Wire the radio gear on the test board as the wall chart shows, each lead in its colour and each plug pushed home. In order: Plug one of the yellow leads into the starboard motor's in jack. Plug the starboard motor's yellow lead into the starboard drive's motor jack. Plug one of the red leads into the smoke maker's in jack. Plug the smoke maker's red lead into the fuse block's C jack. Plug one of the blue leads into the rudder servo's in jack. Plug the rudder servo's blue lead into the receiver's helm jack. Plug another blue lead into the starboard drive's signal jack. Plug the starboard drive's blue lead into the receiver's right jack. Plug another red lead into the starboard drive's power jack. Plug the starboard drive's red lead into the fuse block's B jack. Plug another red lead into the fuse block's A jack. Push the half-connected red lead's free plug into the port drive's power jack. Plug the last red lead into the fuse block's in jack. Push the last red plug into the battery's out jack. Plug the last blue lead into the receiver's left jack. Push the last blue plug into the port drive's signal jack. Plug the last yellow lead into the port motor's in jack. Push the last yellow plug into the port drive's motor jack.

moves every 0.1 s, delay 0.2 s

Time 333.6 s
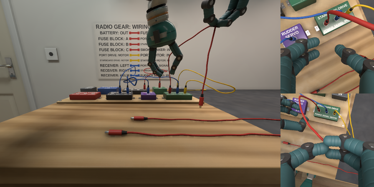C513 R553470328486590540597503525000t500494629i512503630m488504630e622436266 L524500343529591531586490450025t500521646i512479646m488479647e436448306 E500513

R496508500 L499501462501501496500
R495507500 L500503459502501496500e488494496
R493505499 L500503459502502496500e492493496
R490503499 L501504460501502496500
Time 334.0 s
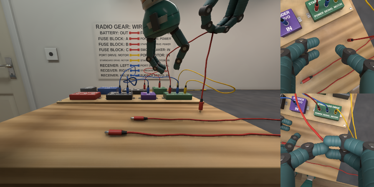C513 R552474328486590540597503525000t500494629i512503630m488504630e622436267 L523497327536587533584485448026t500522646i512479646m488479647e428445304 E500513

R488502499 L504511468501501496500
R487502499 L508518478501501496500
R488502499 L513525489501502496500
R489502499 L515529496501502497500
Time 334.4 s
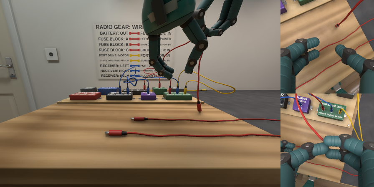C512 R545471325486591540596503527000t500494629i512503630m488504630e619431269 L522496310541584535583481447026t500522646i512479646m488479647e424440299 E500513

R493501500 L510520500500501498500
R497500500
L501500500
hold
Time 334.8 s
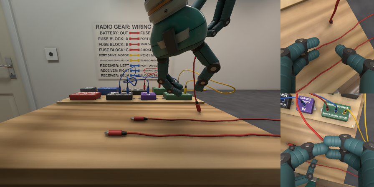C513 R543476327486591540597503525000t500494629i512503630m488504630e617435272 L529510310546582534580479444026t500522646i512479646m488479647e430452306 E500513

hold
L507510503501505496500
L514519506501511492500e493522503
Re500497498 L515520508500512492500
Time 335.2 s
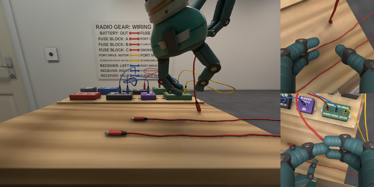C512 R541471325486590540596503527000t500494629i512503630m488504630e616431272 L527505308545582535581479445026t500522646i512479646m488479647e428447302 E500513

L514516509500510493500
L513512510501506496500
L511510512
L510506513
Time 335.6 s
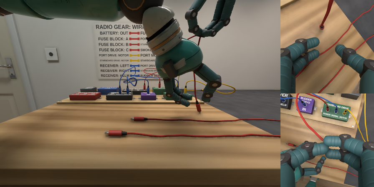C512 R541471325486590540596503527000t500494629i512503630m488504630e616430271 L534514311560576527568471433026t500522646i512479646m488479647e426456303 E500513

L508505512
L504503507
L502500502
hold
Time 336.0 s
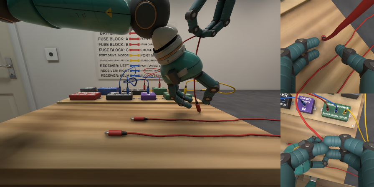C512 R541471325486591540596503527000t500494629i512503630m488504630e616430271 L538516317560575527567471432026t500522646i512479646m488479647e430459304 E500513

hold
L500500500
L500501501
L502503503499500500500
L504506505
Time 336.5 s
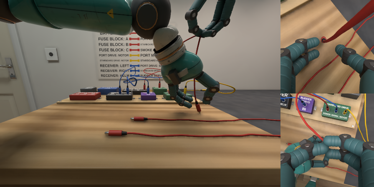C512 R541471325486591540596503527000t500494629i512503630m488504630e616430271 L538516317560575527567471432026t500522646i512479646m488479647e430459304 E500513

L504508504
L504508504
L504507503
L503507501
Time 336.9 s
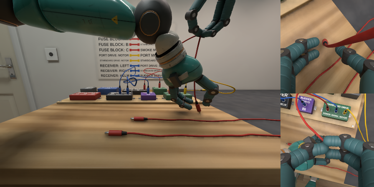C512 R541471325486591540596503527000t500494629i512503630m488504630e616430271 L540519319560576526567470432026t500522646i512479646m488479647e431461304 E500513

L502504500
hold
L500500500
Lt500495500i500504500m500504500
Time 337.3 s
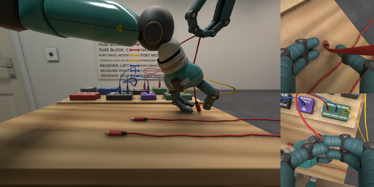C512 R541471325486591540596503527000t500494629i512503630m488504630e616430271 L541521319560576526567470432026t500522646i512479646m488479647e433463305 E500513

Lt500494500i500505500m500505500
Lm500505500
Lt500494500i500505500m500505500
Lt500494500i500505500m500505500
Lt500494500i500505500m500505500
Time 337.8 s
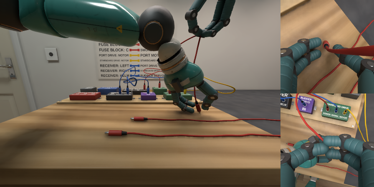C512 R541471325486591540596503527000t500494629i512503630m488504630e616430271 L541521319560575527567470432017t500517646i512483646m488483647e433463305 E500513

Lt500494500i500505500m500505500
Lt500494500i500505500m500505500
Lt500500499i500500499m500505500
Li500500499m500506500
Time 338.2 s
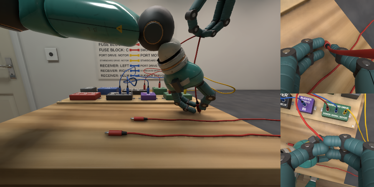C512 R541471325486591540596503527000t500494629i512503630m488504630e616430271 L541521319560575527567470432006t500511646i512488647m488489647e433463305 E500513

Lt500495498i500504498m500502499
Lt500490497i500507498m500503498
Lt500487496i500510497m500505497
Lt500489495i500512496m500505497
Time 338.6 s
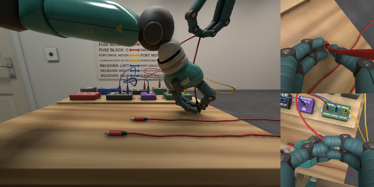C512 R541471325486591540596503527000t500494629i512503630m488504630e616430271 L541521319560575527567470432002t500510645i512487647m488494647e433463305 E500513

Lt500491496i500513495
Li500514495
hold
hold
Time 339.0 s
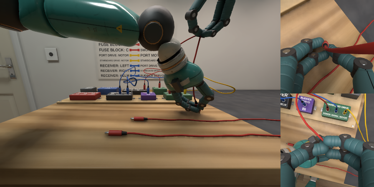C512 R541471325486591540596503527000t500494629i512503630m488504630e616430271 L541521319560575527567470432000t500506645i512487647m488497644e433463305 E500513

R507497500500499500500 L492488500
R513494501500497499500 L482476500
R512492501500497498500 L475473501500499502500e478476495
R508493501500497498500 L472476501499498504500e479473493
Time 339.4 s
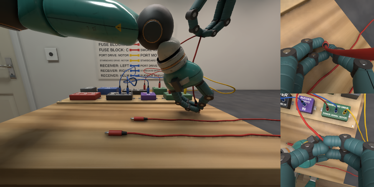C512 R542471325485591540596503528000t500494629i512503630m488504630e617430270 L540519319560576526567470432000t500506645i512487647m488497644e431462304 E500513

R506491505501497499500 L474477505498497505500
R506489511501497499500 L479475510499497505500
R508490516500497498500 L484475515498497506500
R510489521500497498500 L488471520499497506500
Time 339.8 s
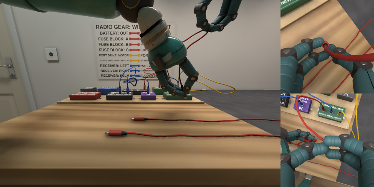C512 R546467326485590540595501532000t500494629i512503630m488504630e618430268 L528508320556578527571473435000t500506645i512487647m488497644e422451301 E500513

R508490523501497499500 L491470522499497505500
R506492524501497499500 L491471523499497505500
R501497525501497498500 L489474525499497506500
R496503527501497498500 L486480526499497506500
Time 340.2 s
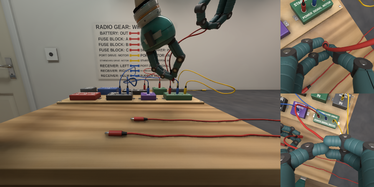C512 R550463335485591540593499537000t500494629i512503630m488504630e617430270 L522496328548583528575477439000t500506645i512487647m488497644e421443299 E500513

R490508529501496498500 L483488528499497505500
R485511530501496499500e480500520 L480494530499497505500
R481511530501497499500 L479498530499497505500
R478509530501497498500 L478499530499497505500
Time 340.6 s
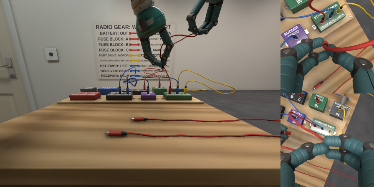C512 R548463347485591540591496542000t500494629i512503630m488504630e611431277 L515487339540587528580482442000t500506645i512487647m488497644e422439298 E500513

R477506531501497498500 L478500531499497505500
R477504531501497499500 L478501531499497505500
R477502529501497499500 L478501530499497505500
R478503528501497499500 L478502530500497506500e509498501
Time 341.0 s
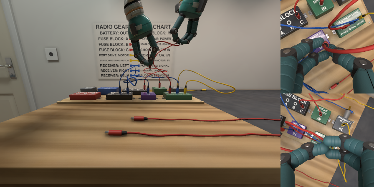C513 R542472362486591540589494545000t500494629i512503630m488504630e601436288 L508491355533591527582487445000t500506645i512487647m488497644e425445303 E500513

R480509524501497499500 L481509526500497506500
R484517520501497498500 L485516520499497505500t500493497i500515494
R488526515501497498500 L488526515499497505500
R490532511501497499500e493512507 L492532511500497505500t500490495i500512496
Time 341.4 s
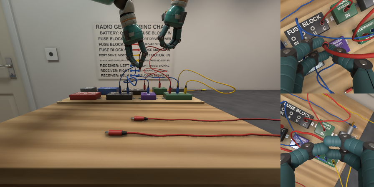C513 R534473373486591539587493548000t500494629i512503630m488504630e588438296 L500492367525593527585492448000t500506645i512487647m488497644e428445304 E500513

R491536509501497499500 L493536509500498503500
R492533507501497499500 L493534507
R495521504501498500500 L495522504
R499506501501499500500
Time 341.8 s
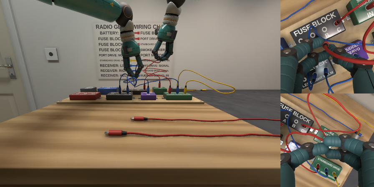C513 R529485380486591539585490552000t500494629i512503630m488504630e583444300 L495505373517595527587498451000t500506645i512487648m488497644e431452306 E500513

hold
hold
hold
L500500501
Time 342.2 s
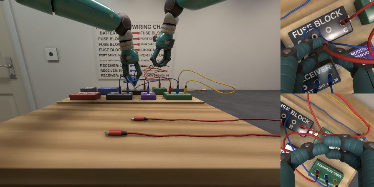C512 R524488379485591540582489556000t500494629i512503630m488504630e580442300 L490507371516595527588498453000t500506645i512487648m488497644e428450302 E500513

R500500500 L503501503
L508502508502500501500
L510504511
L509504510502500501500
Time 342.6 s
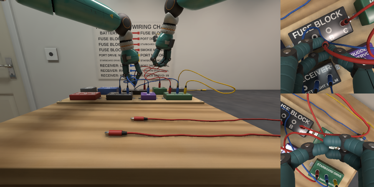C512 R524488379485591540582489556000t500494629i512503630m488504630e581442300 L490507372516595527588498453000t500506645i512487648m488497644e429450303 E500513

L506504507502500501500
L504504504
L502505502
L501506501
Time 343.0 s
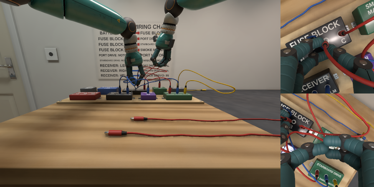C513 R527493381486591540583489554000t500494629i512503630m488504630e582447301 L497514379515594530587501452000t500506645i512487648m488497644e437456308 E500513

L500505500
L499505500
L499504500
hold
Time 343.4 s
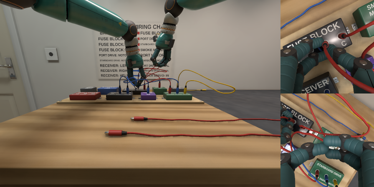C512 R524488379485591540582489556000t500494629i512503630m488504630e581442300 L494511377515594530588501453000t500506645i512487648m488497644e436453304 E500513

hold
L500501500t500488494i500514494m500504498
Lt500481489i500521491m500510495
L501501500t500477486i500524489m500513493
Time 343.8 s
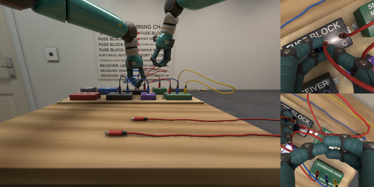C512 R524488379485591540582489556000t500494629i512503630m488504630e581442300 L494512377515594530588501453000t500506645i512487648m488497644e435453304 E500513

Lt500477486m500513493
L501503500
L501506500
L500509500
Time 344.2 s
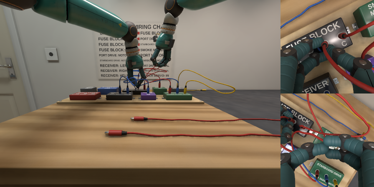C512 R524488379485591540582489556000t500494629i512503630m488504630e581442300 L494512377515594530588501453000t500504644i512486648m488499643e436453304 E500513

L500511500
L500510500
L500509499499500500500
hold
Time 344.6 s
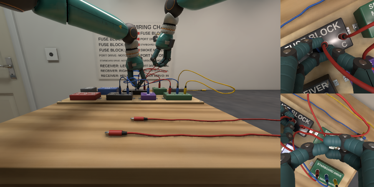C512 R524488379485591540582489556000t500494629i512503630m488504630e581442300 L495513377515594531588502453000t500504644i512486648m488499643e436454304 E500513

hold
hold
L500509498
L499509497
L499509497
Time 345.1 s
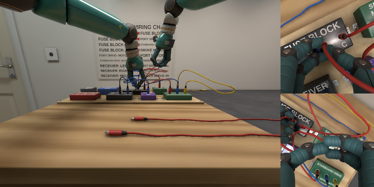C512 R524488379485591540582489556000t500494629i512503630m488504630e581442300 L495513377515594532588502453000t500504644i512486648m488499643e435454304 E500513

hold
hold
hold
L501509500
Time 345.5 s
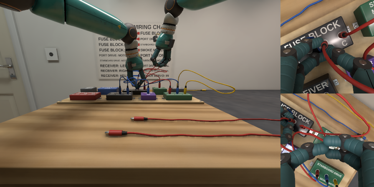C512 R524488379485591540582489556000t500494629i512503630m488504630e581442300 L494513376515594532588502453000t500504644i512486648m488499643e434454304 E500513

hold
L500509500
L500507501
hold
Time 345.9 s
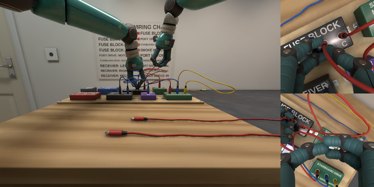C512 R524488379485591540582489556000t500494629i512503630m488504630e581442300 L494514377515594532588502453000t500504644i512486648m488499643e435454304 E500513

hold
L500505499
hold
hold
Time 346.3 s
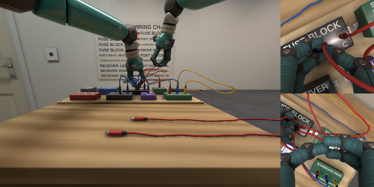C512 R524488379485591540582489556000t500494629i512503630m488504630e581442300 L494514377515594531588502453000t500504644i512486648m488499643e435454304 E500513

hold
L500507499
hold
L500508499
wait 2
L500507500
L500505500
L500502499
L500500499
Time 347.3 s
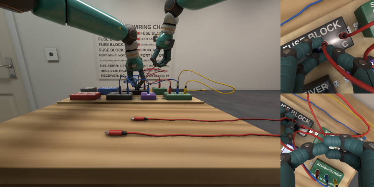C512 R524488379485591540582489556000t500494629i512503630m488504630e581442300 L494514377515594531588502453000t500504644i512486648m488499643e435454304 E500513

L500498499
hold
L500498500
hold
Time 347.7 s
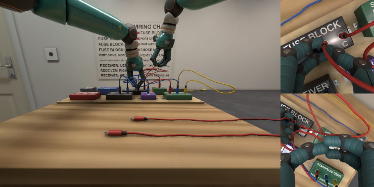C513 R527493381486591540583489554000t500494629i512503630m488504630e582447301 L498519379515594530587501452000t500504644i512486648m488499643e437459308 E500513

hold
Lt500482489i500522490m500509496
L500499499t500495495i500512494m500498499
Lt500510501i500499498m500486503
Lt500515502i500495499m500482503
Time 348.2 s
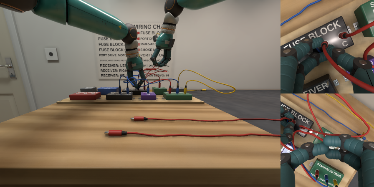C513 R527493381486591540583489554000t500494629i512503630m488504630e582447301 L498519379515594530587501452000t500504644i512486648m488499643e437459308 E500513

Lt500516502i500494499
Li500495499
Lt500504500i500498500
hold
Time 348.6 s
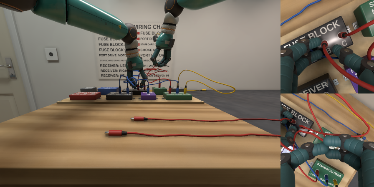C512 R524488379485591540582489556000t500494629i512503630m488504630e581442300 L494513376515594530588501453019t500519645i512482646m488483646e435454304 E500513

R500501500500498499500 Lt500499500i500501500
R501501501501495498500 L500501500i500501500
R502501502502491496500
R502501503504487493500 L499500499
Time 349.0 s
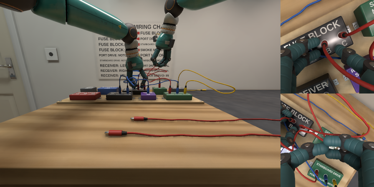C512 R524488379485591540581488557000t500494629i512503630m488504630e580442300 L494514376515594530588501453023t500521645i512480646m488481646e435454304 E500513

R503501504505485492500 L498498496
R503501504504484492500 L496494492
R503501504504484492500 L493489488
R503501503504485492500 L491485485
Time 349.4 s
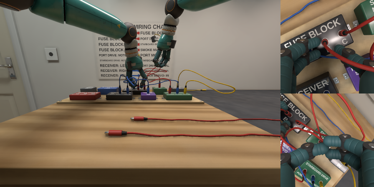C513 R528493383487590542568477570000t500494629i512503630m488504630e583447301 L497518378515594530587501452022t500520645i512481646m488481646e436458308 E500513

R503501503505485492500e504499499 L490483483
R503501504505484492500 L491481483
R503501504504484492500 L493480487
R503501504504484492500 L495480491
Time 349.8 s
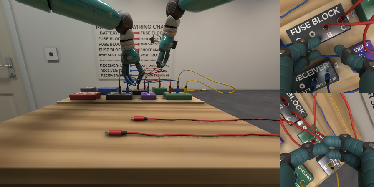C513 R530493384488588545549466580000t500494629i512503630m488504630e584448301 L494512372515594530587501452022t500520645i512481646m488481646e428454306 E500513

R504502503504484492500 L497484495
R504501503504484492500 L498489497
R504501504504484493500e505500498 L499495498
R503501504505484493500e505497498
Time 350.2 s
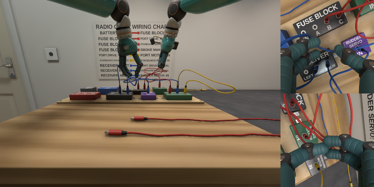C513 R531494386487587548519455587000t500494629i512503630m488504630e585449301 L491503368516594530588501452022t500520645i512481646m488481646e424449304 E500513

R503500504505485492500e503499499
R503501504504485492500 Le500495499
R504502504504484492500
R504500503505484492500
